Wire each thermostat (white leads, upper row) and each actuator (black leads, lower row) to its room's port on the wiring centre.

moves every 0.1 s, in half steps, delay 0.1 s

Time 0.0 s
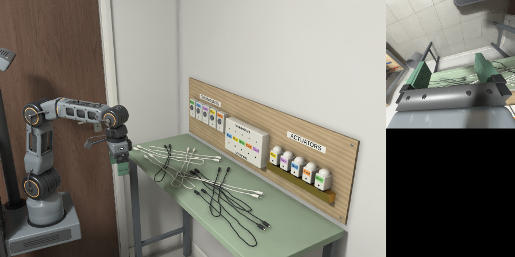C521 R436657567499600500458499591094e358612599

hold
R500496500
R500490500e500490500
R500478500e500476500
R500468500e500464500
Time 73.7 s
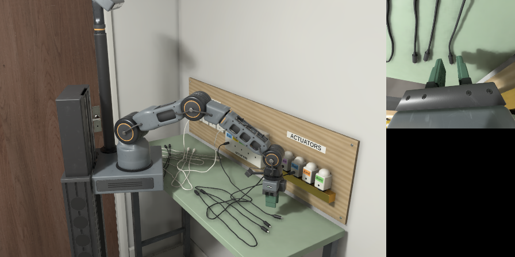C521 R577697569502600499544500590026e507605597

R499554496500506500500
R500546498500504500500
R500532500
R500516500
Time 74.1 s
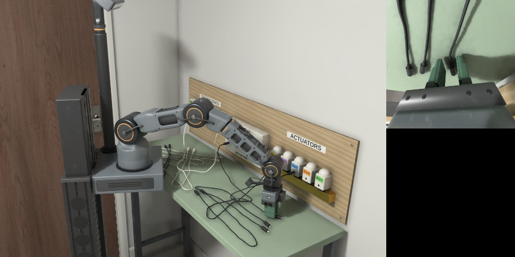C521 R577707568502600499547500588026e509612596

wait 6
R500500500500500500474
hold
hold
hold
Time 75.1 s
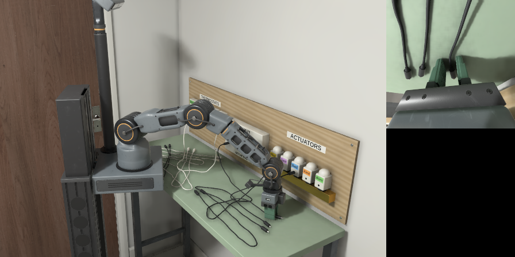C521 R577708568502600499547500588020e509613596

hold
hold
R500486500
R500464500
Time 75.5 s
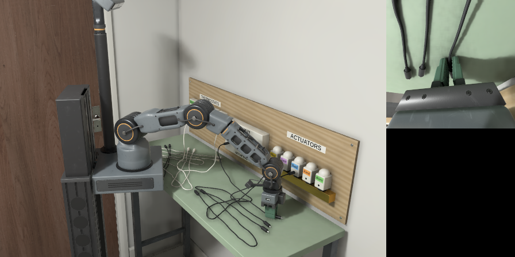C521 R577707568502600499547500588011e509612596

R496434501
R492410502
R469402501500494500500
R436412501500486500500
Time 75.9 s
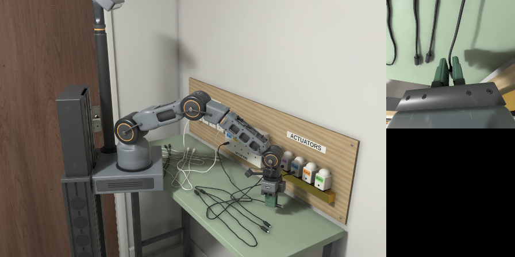C521 R576693569503600499547500588011e506605597

R410434520500472500500
R402460555500456500500
R408478588500444500500
R420484608500440500500
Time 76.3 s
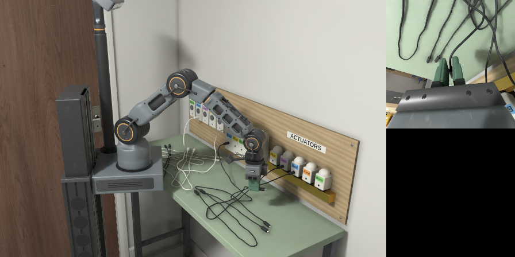C521 R558681576504600499524500597011e493584602

R428484617500438500500
R430482618500438500500
R441480620500438500500
R457478626502440500500
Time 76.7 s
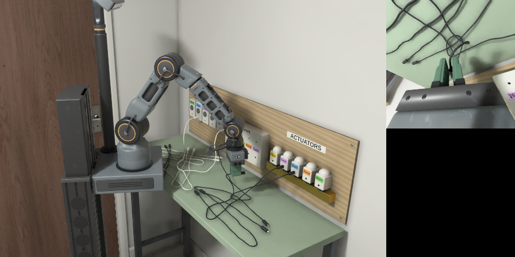C521 R543677599505600501481500598011e481571613

R492484626502450500500
R536494615502464500500
R567512595502478500500
R571532573502488501500
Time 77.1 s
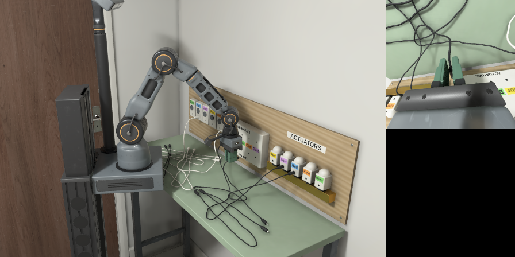C521 R544674623505600503451500587011e477568623

R558538550
R540532529
R524520515500500498500
R510510506
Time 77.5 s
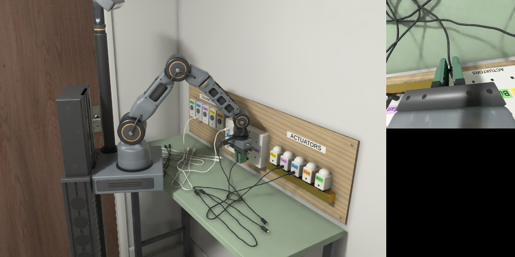C521 R554681632504600503448499586011e488575627

R502504501
hold
hold
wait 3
R517500510
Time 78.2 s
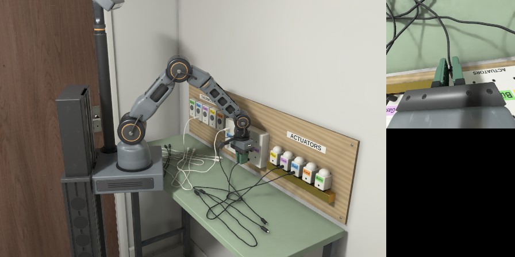C521 R555682633504600503448500586011e489576627

R531500519
R532500521
R522500515
R515498509503500495500
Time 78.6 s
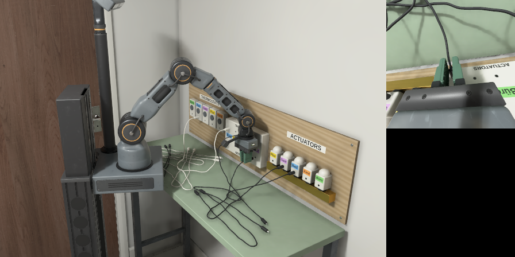C521 R560682636504600503448500586011e492578629

R509500504504500493500
R507500502506500490500
R509498504505500488500
R512498505507500488500
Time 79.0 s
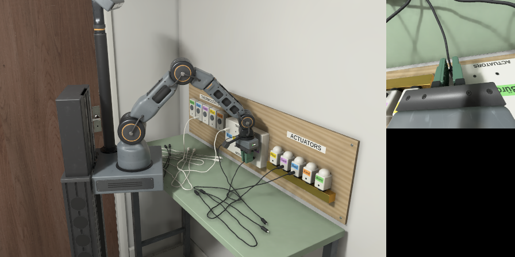C521 R562682637508599506448499586011e492579629

R516496508507500488500
R521494511506500490500
R524494515
R524496515
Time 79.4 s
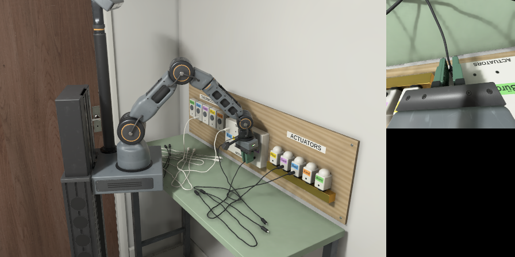C521 R563682637512599509448499585012e492578628

hold
hold
R507498502
R498498499
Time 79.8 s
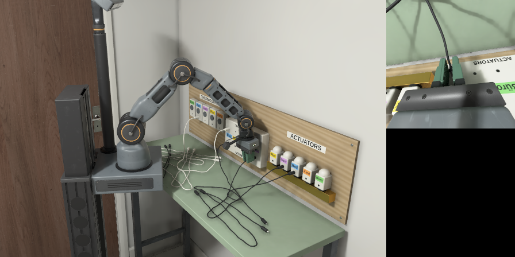C521 R563682638513599509448499585011e492579629

R495498497
hold
R497496497
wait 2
R495496497500500500515
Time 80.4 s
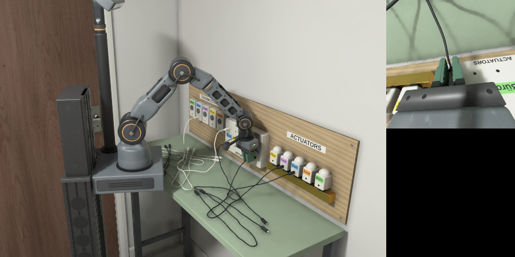C521 R563682638515598509448500585011e491578628

hold
hold
hold
hold
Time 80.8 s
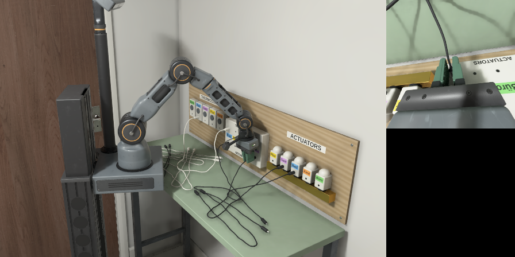C521 R563682638514599509448500585012e491578628

hold
R500502502
hold
hold
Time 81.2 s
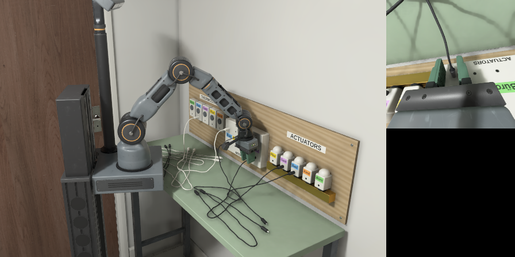C521 R563682637515598509448499586026e491577628

hold
R488482493
R473462482
R452446464500504500500
R440438447499510502500
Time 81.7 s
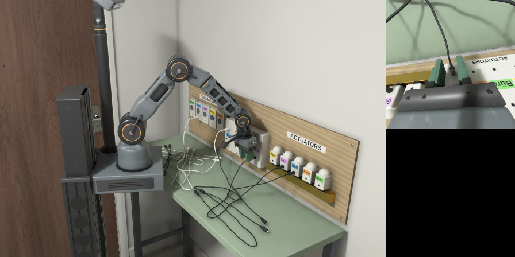C521 R559677635515598509448500586026e484572626

R452432421499530502500
R473428399499552504500
R496430390498566507500
R506436389498572509500
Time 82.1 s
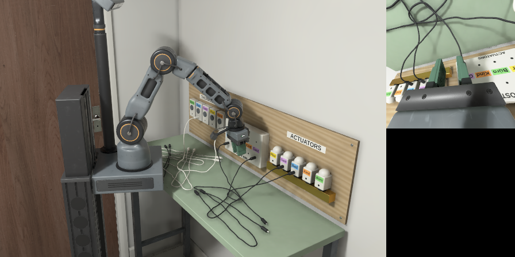C521 R551663618515599505472499596026e473566621

R513456392499574506500
R517482393499574506500
R522518398500574508500
R528548403502574508500
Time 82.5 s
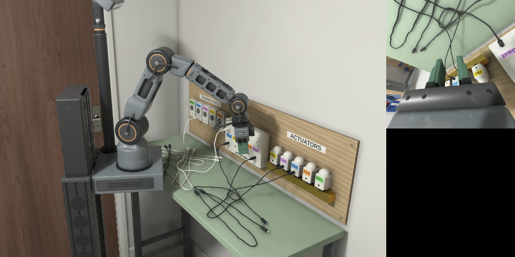C521 R553655598511599499517499598026e474567617

R532578412501570506500
R534596420501564504500
R533608426503560503500
R533610432502556501500
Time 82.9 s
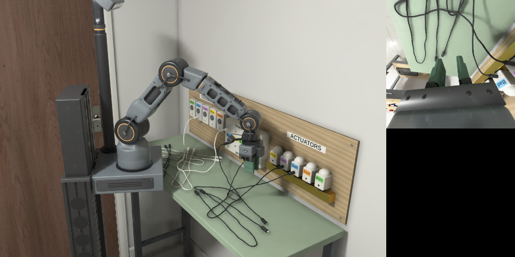C521 R560672578504600496567500574026e491581604

R529600441502550501500
R525582453502540501500
R519558467502528500500
R511538479500518500500
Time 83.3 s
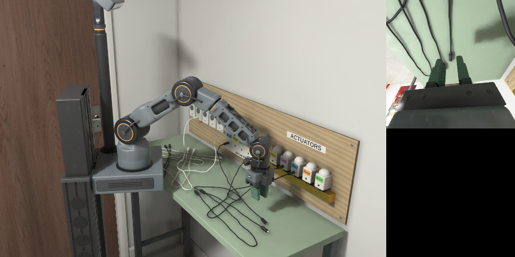C521 R565691566501600497588501548026e501596597

R506518492500510500500
hold
hold
R500500500
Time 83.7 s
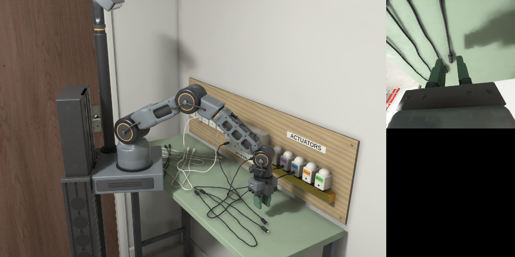C521 R566694565500600497590501543026e502598596

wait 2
R499518496500506500500
R499538494500512500500
R501552494500512500500
R501554494500510500500
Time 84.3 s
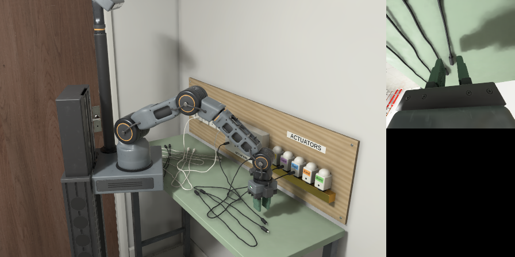C521 R566698564500600498592501539026e503600595

R499546496
R500532498
R500516500
hold
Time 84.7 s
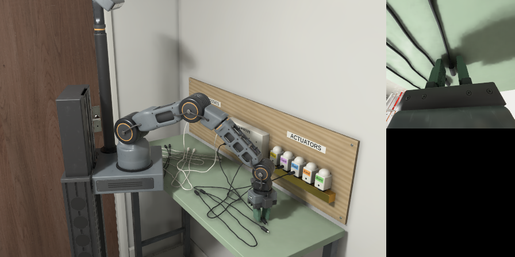C521 R566707563500600498594501535026e505606593

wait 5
R500500500500500500473
hold
hold
hold
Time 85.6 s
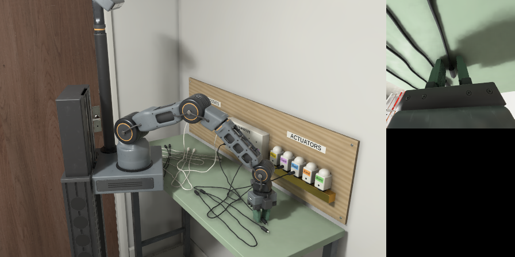C521 R566708563500600497594501535023e505606593

hold
hold
R500488500
R500466500
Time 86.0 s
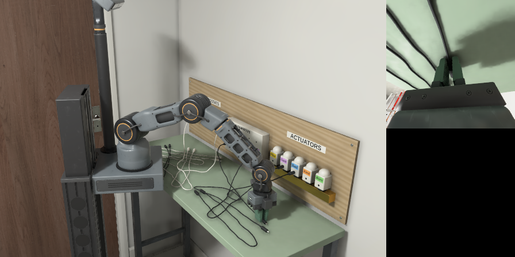C521 R566708563500600497594501535011e505606593

R500438502
R500414502500496500500
R503406503499484502500
R509410504496464507500
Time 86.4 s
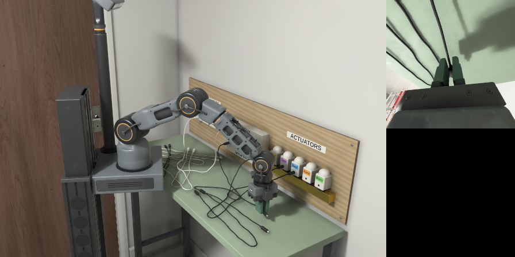C521 R566697563500600497593501536011e502600595

R517428504493446512500
R523452503491436513500
R525470500490434511500
R524476498490434511500
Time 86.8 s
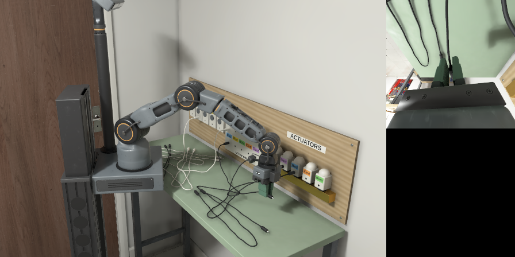C521 R569681564496600492576508565011e501595598

R525474500488432509500
R527474500487432507500
R527474500484432504500
R527474500484432502500
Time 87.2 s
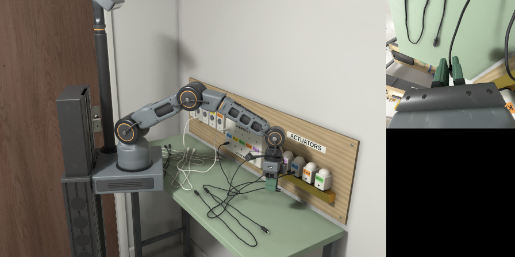C521 R575675564496598481529519594011e503596601

R527472500486432501500
R529474499485434499500
R532476503485434498500
R536480505485434498500
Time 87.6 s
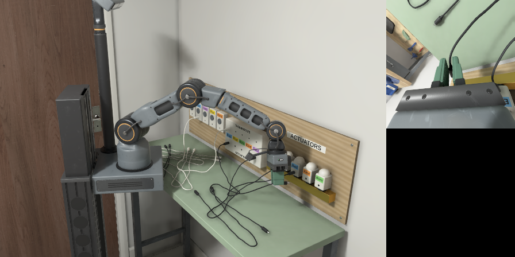C521 R581671564506596472488528595011e502594603

R545496514489444497500
R553522524493462496500
R550534527497480497500
R536530522
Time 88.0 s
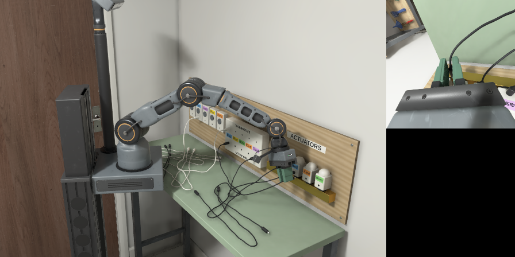C521 R590670566520593470454536581011e503595605

R519516512
R507506504
hold
hold
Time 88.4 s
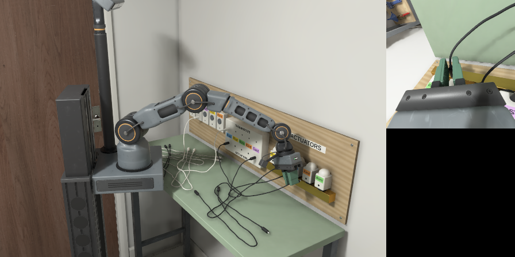C521 R595674570521593470452537579011e507600606

hold
R500500500
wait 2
R517500510
R531500519
R532502521
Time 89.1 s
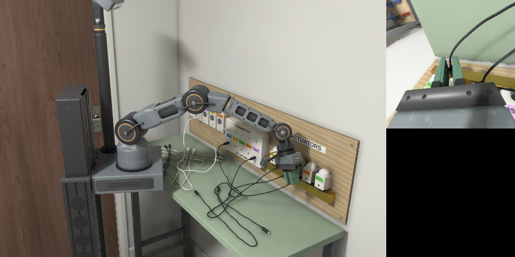C521 R597674571521593470452537580011e507601606

R524500515
R519498512
R519500512
R519500512
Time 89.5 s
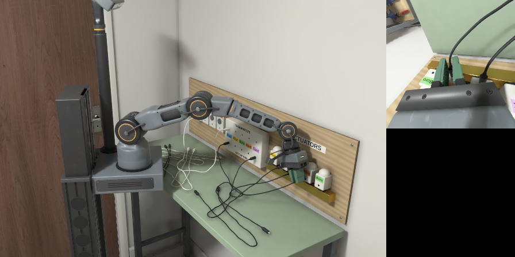C521 R602674574521593470452537579011e511608608

R521500511
R521502511
hold
R515500509
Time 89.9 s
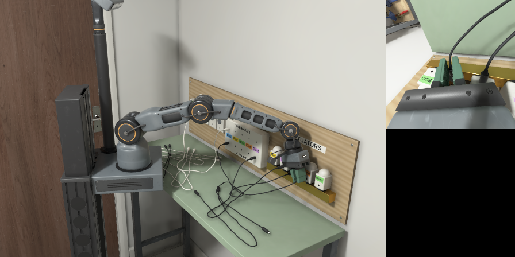C521 R603674574520593470451536580011e513612608

hold
R512500507
R505500503
R498500499
R495500497500498498500
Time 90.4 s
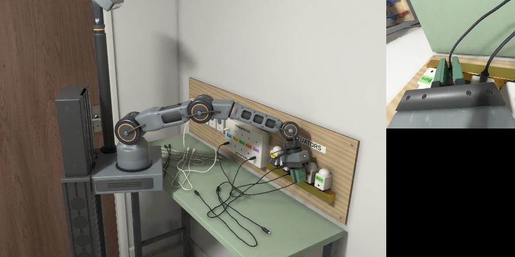C521 R603675574520593470452536580011e512611608

hold
R495498497
hold
hold
R496500499500500500515
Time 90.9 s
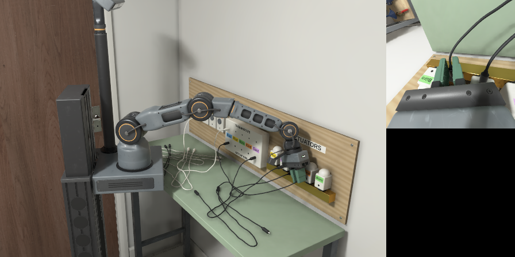C521 R603675574521593469451537579011e512609608

hold
hold
hold
hold
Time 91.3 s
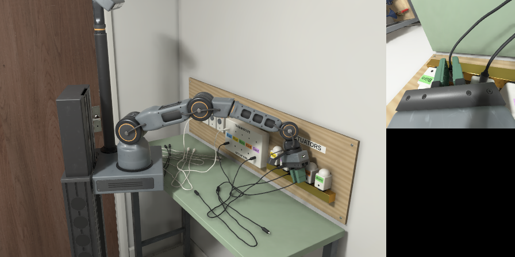C521 R603675574522593469452537579014e512609608

hold
R500500500
hold
R500500502
hold
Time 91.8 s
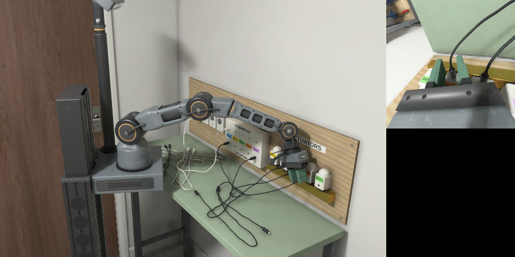C521 R602674574521593469452537579026e511609608

hold
R488482493
R475466483
R454452470502502500500
